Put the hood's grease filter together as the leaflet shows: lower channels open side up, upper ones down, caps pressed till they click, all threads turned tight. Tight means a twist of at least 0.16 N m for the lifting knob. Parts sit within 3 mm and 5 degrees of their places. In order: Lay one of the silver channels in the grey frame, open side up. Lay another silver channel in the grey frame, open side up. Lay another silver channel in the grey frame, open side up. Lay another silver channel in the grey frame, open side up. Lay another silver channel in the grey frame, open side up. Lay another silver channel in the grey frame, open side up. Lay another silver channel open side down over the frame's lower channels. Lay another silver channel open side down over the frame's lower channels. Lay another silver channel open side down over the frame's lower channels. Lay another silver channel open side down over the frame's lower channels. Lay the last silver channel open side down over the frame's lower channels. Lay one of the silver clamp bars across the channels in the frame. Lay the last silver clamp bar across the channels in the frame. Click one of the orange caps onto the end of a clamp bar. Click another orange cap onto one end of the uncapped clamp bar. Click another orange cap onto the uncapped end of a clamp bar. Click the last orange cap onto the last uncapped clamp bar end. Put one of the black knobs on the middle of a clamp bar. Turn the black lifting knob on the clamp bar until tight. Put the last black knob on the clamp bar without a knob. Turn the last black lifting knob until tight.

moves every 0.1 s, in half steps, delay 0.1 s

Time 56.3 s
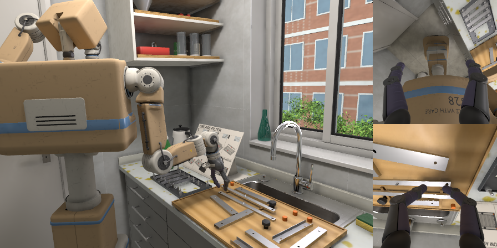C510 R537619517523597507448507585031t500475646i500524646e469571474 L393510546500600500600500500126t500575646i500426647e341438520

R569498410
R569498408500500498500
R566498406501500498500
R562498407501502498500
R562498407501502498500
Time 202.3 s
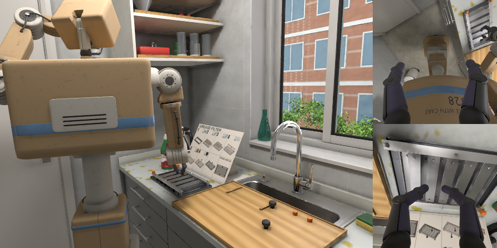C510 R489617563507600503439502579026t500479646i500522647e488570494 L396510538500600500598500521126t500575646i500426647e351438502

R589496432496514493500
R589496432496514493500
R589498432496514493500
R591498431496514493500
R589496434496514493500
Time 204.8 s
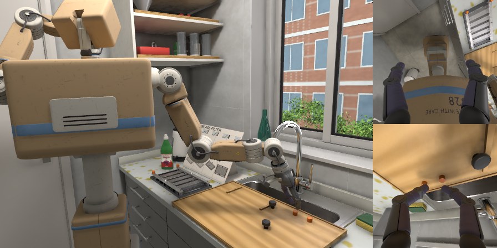C510 R600617471537593502490502599026t500479646i500522647e513564488 L396510538500600500598500521126t500575646i500426647e351438502

R538520477503504497500
R517516492501502498500
R506506499
hold
R498498500
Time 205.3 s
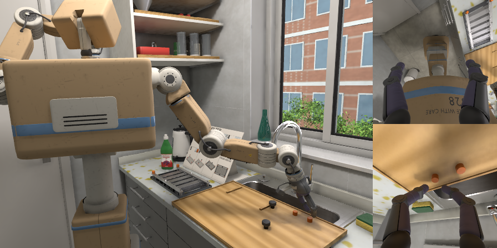C510 R610621465539592503493500600026t500479646i500522647e523558484 L396510538500600500598500521126t500575646i500426647e351438502

Re504498507
R498508499
R496522499500502500500
R496528499
R496524499
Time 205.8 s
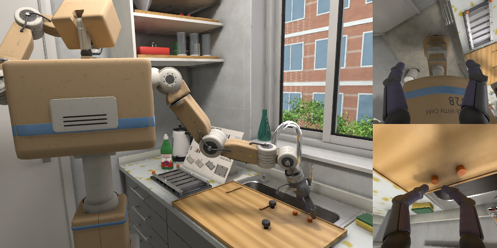C510 R610624465539592503493500600026t500479646i500522647e523558485 L396510538500600500598500521126t500575646i500426647e351438502

R498516499
R500508498
R500502498
hold
Rt500501500i500499500
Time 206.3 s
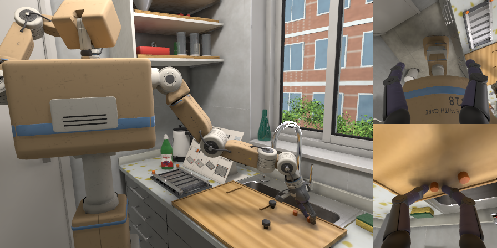C510 R610628465539592502494500600026t500479646i500522647e524558484 L396510538500600500598500521126t500575646i500426647e351438502

Rt500505500i500495500
R498498499
Rt500505500i500495500
Rt500504500i500495500
Rt500505498i500494498
Rt500510496i500486494
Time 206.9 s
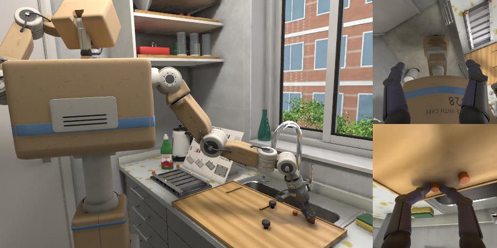C510 R610628465539592502494500600015t500484646i500516647e524558484 L396510538500600500598500521126t500575646i500426647e351438502

Rt500514494i500480491
Rt500508497i500488496
Rt500505498i500494498
Re500498484
Re497498472
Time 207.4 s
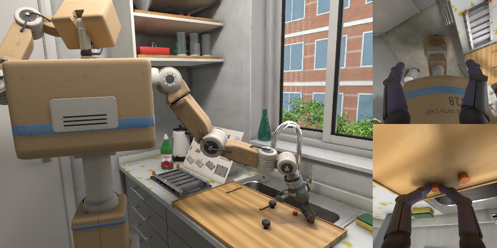C510 R610628465539592502494500600013t500485646i500515646e524558484 L396510538500600500598500521126t500575646i500426647e351438502

R497496497t500506498i500491497e497498468
R495482497t500505498i500492497e495502479
R494464501e490506492
R479448517500496500500e475518514
R457446537500494500500t500506498i500490496
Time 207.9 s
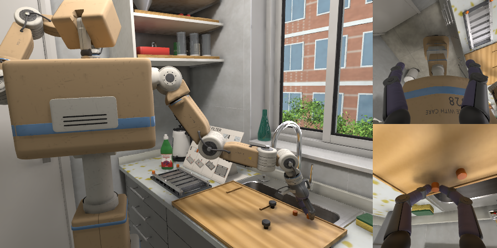C510 R609624466539592502494500600013t500485646i500515646e521559479 L396510538500600500598500521126t500575646i500426647e351438502

R437458556502490500500t500508497i500488495
R422476570502488500500t500509496i500486494
R419492575502488500500t500511495i500484493
R417498577502486500500t500513495i500482492
R417498577502486501500t500513494i500480491
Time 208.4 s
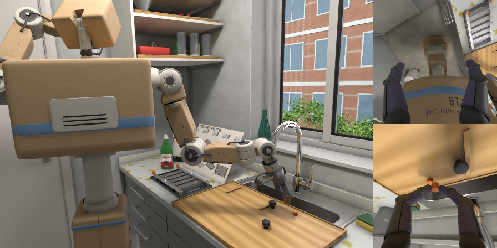C510 R592617482540592506485500599012t500486645i500515646e504567489 L396510538500600500598500521126t500575646i500426647e351438502

R416498579500484502500t500514494i500479491
R418500579500484500500
R418500579502484500500
R418498579502484501500
R422498578500486502500
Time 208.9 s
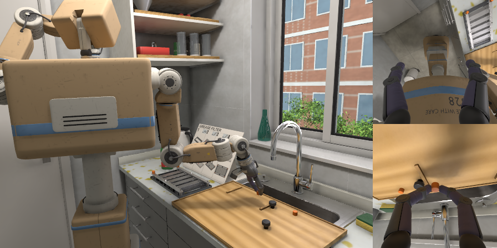C510 R570617503538592511472501596012t500486645i500515646e483571495 L396510538500600500598500521126t500575646i500426647e351438502

R422498580500486500500
R423498582502484500500t500513495i500480492
R423498582502484501500
R423498584502484501500
R422498586502484501500t500512495i500482492
